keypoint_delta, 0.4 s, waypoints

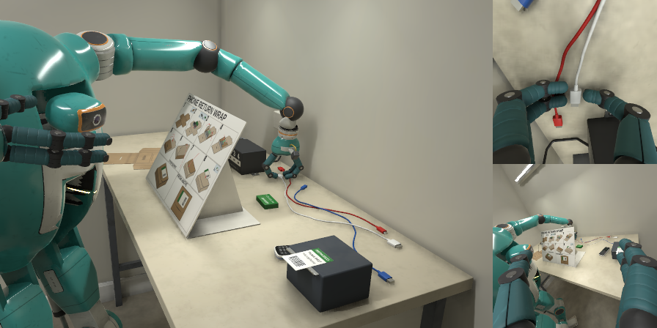R -237 136 548, 54 9 84, 80 27 -54, 126, tips 0 -75 146, 12 74 147, -12 74 147. L 116 495 1317, -9 99 14, -96 -5 -28, 20, tips 0 19 130, 12 -17 129, -12 -18 131. Base. Camera 497, 0 32 95, 100 -1 0

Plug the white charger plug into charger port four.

R501499500499501500500500500 L501500498510500504486500496t500493500i500505501m500508500 B500500500
